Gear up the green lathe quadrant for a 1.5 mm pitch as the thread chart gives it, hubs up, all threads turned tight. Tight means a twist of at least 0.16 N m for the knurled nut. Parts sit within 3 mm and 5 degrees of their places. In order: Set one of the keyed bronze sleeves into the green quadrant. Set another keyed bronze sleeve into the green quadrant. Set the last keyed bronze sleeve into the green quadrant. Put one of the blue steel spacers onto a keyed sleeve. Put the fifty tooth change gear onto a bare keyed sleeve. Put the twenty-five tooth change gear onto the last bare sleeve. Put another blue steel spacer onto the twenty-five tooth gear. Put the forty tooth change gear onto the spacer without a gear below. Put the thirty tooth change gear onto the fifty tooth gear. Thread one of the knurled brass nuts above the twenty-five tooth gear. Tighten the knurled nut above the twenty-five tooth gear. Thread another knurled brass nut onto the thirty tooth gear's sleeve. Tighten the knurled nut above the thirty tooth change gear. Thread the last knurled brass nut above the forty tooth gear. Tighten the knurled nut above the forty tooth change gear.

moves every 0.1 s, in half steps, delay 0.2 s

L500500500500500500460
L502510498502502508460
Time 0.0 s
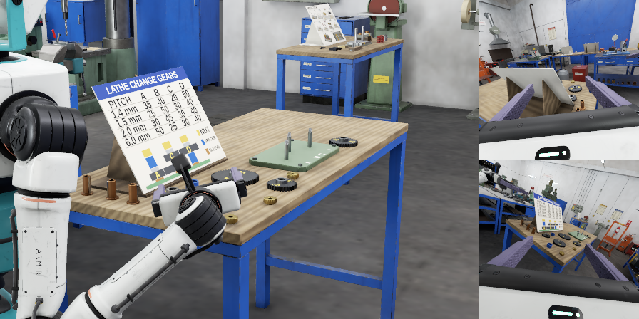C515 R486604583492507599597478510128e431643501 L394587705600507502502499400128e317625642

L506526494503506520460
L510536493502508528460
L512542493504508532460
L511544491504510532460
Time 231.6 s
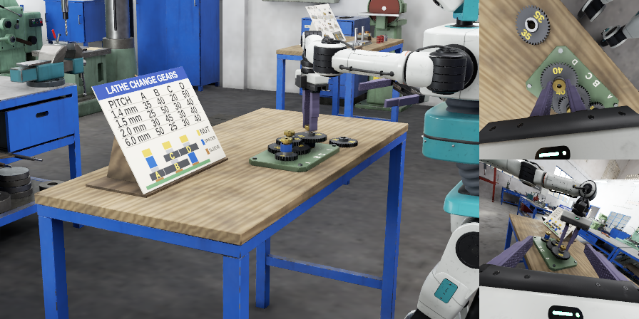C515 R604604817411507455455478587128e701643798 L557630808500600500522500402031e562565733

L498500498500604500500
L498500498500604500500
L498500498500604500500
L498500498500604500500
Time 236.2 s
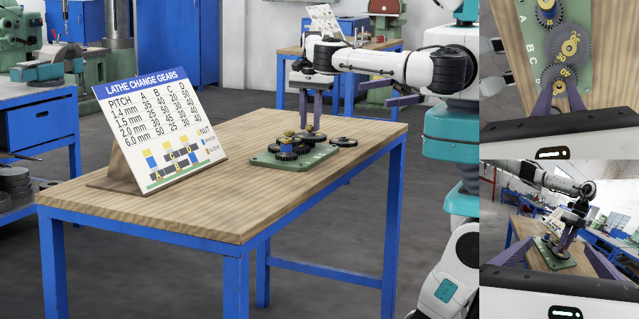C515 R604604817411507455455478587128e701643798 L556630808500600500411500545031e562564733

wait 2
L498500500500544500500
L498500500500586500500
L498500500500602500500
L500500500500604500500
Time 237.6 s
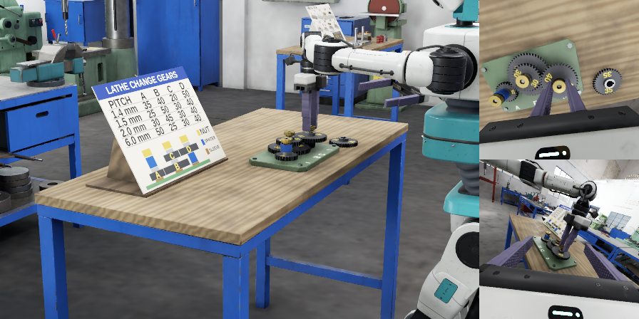C515 R604604817411507455455478587128e701643798 L556630808500600500571500571031e562565733

L498500496500604500500
L498500496500602500500
L498500496500602500500
L498500496500602500500
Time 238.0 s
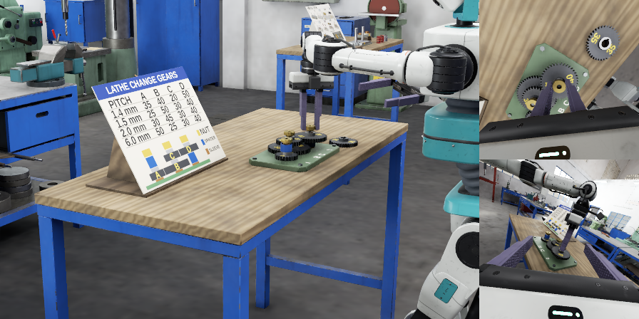C515 R604604817411507455455478587128e701643798 L557630808500600500600500500031e562565733

L496500496500604500500
L496500496498604500500
L496500496498602500500
L496500496500602502500
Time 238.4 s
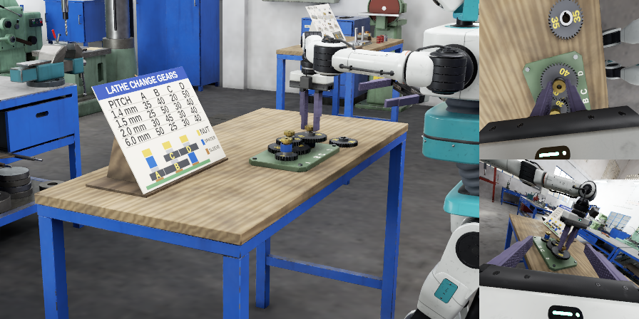C515 R604604817411507455455478587128e701643798 L557630808500600500564500423031e562565733

L496500498500602502500
L494500498500602500500
L494500498500602500500
L494500498500604502500
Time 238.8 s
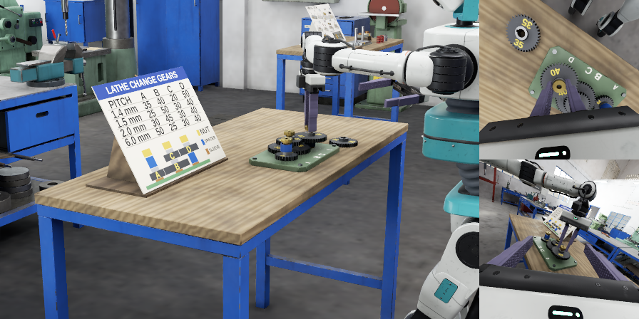C515 R604604817411507455455478587128e701643798 L557630808501600500501500400031e562565733

L494500498500604502500
L494500500500602502500
L496500500500602502500
L496500500502596502510
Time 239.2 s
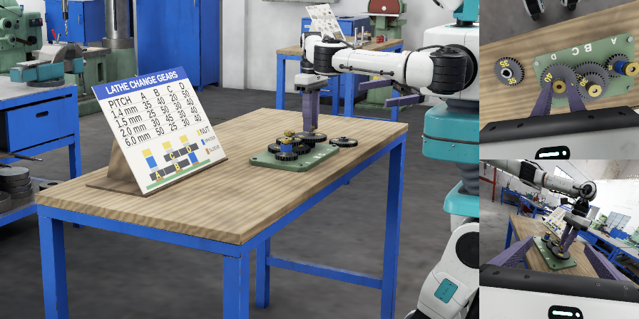C515 R604604817411507455455478587128e701643798 L557630808501600500430500428031e562565733

L496500500502562502508
L496500500500524500500
hold
hold
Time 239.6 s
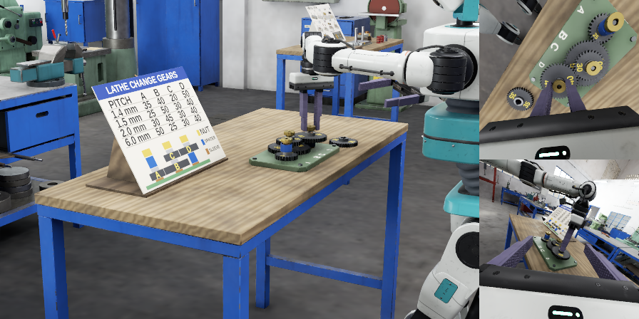C515 R604604817411507455455478587128e701643798 L556630808500600500405500469041e562565733

hold
hold
hold
hold
L500500500500458502500
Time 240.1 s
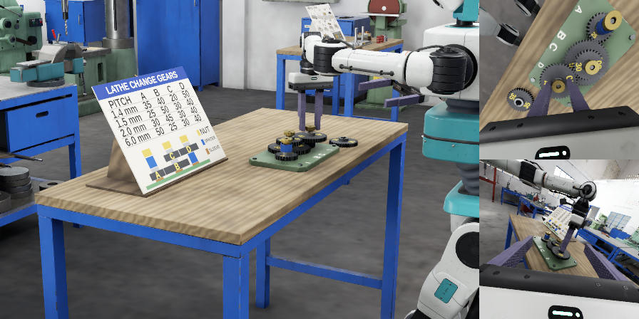C515 R604604817411507455455478587128e701643798 L556630808500600500405500469039e562565733

L500500500500414502500
L500500500500398500500
L500500500500396498500
L500500500500396500500
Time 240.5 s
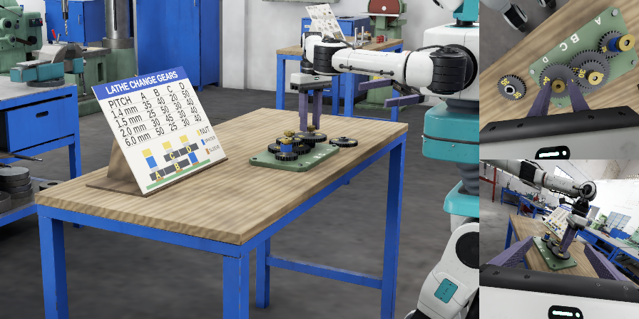C515 R604604817411507455455478587128e701643798 L556630808500600500433500426039e562565733

L502500500500398500500
L502500500500398500500
L500500500500396500500
L498500500500396500500
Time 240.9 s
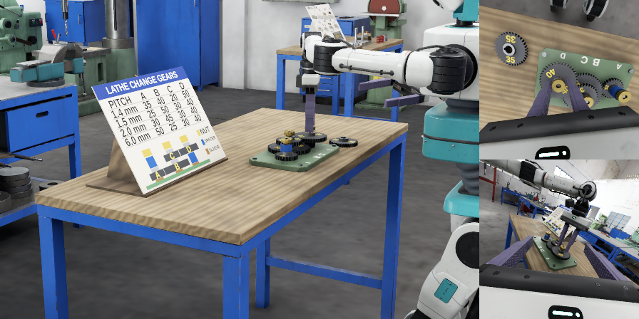C515 R604604817411507455455478587128e701643798 L556630808500600500504500400039e562565733

L500500500500398500500
L500500500500398500500
L500500500500398500500
L500500500500398500500e498508496
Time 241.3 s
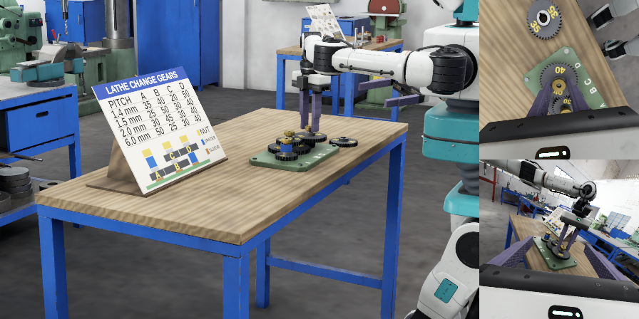C515 R604604817411507455455478587128e701643798 L556630808500600500574499432039e562565733

L500500500500396502500
L500500500500396502500
L500500502500398500500
L500500500502398500500
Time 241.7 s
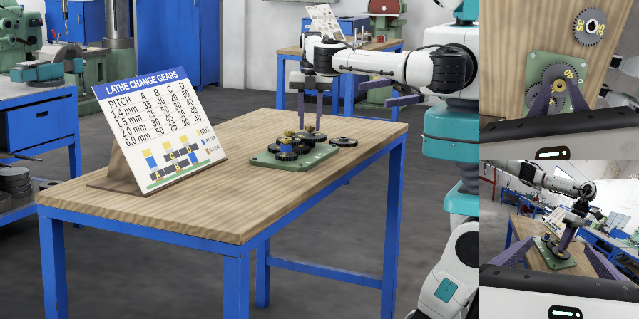C515 R604604817411507455455478587128e701642797 L556630808500600500600500504039e562565733

L500500500500398500500
L500500500500396500500
L500500500500396500500
L500500500500398500500
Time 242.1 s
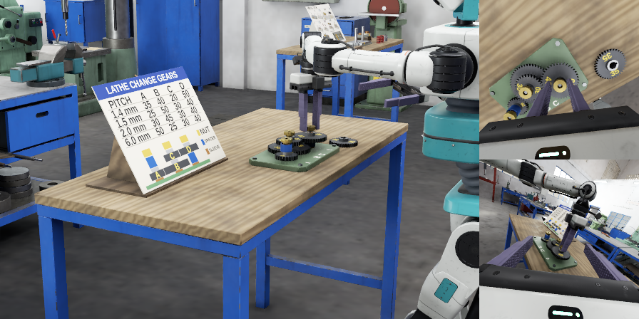C515 R604604817411507455455478587128e701642797 L556630808500600500568500573039e562565733

L500500500500398500500
L500500500500398500500
L500500500500396500500
L500500500500396500500
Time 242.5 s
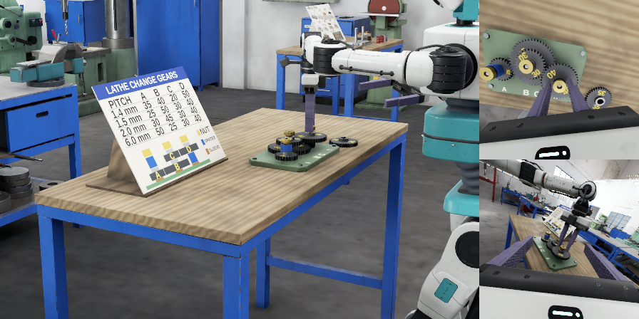C515 R604604817411507455455478587128e701642797 L556630808500600500497500600039e562565733

L500500500500398500500
L500500500500398500500
L500500500500404500481
L500500500500438500500
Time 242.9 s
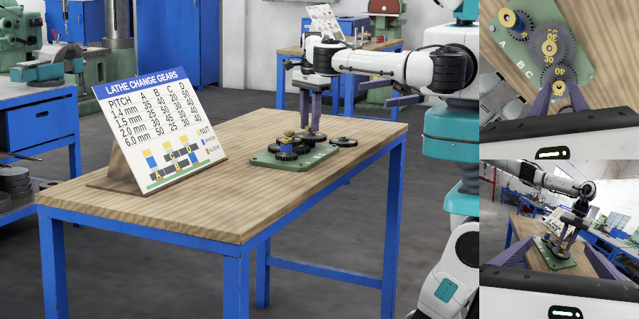C515 R604604817411507455455478587128e701642797 L556630808500600500427500569039e562565733

L500500500500476500500
hold
L498500500
L498500500500500500500
